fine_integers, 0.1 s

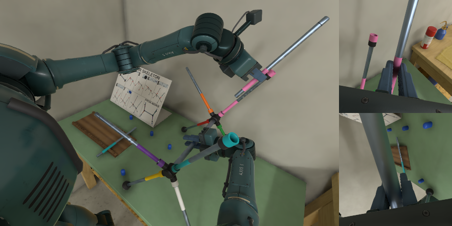R 506 94 214, -38 82 -44, 18 -40 -90, 18. L 640 12 506, 84 -25 -48, -35 -93 -13, 11. Base. Camera 206 -227 677, 42 67 -61, 87 -48 8
50635,9387,21427,-19871,-4388,2747,1833,64007,1185,50587,25803,-5726,15660,1112,0,0,0

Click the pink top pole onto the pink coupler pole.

50613,9289,20739,-19873,-4386,2770,16,66270,-2232,54498,25103,-6687,16918,15,3,3,2
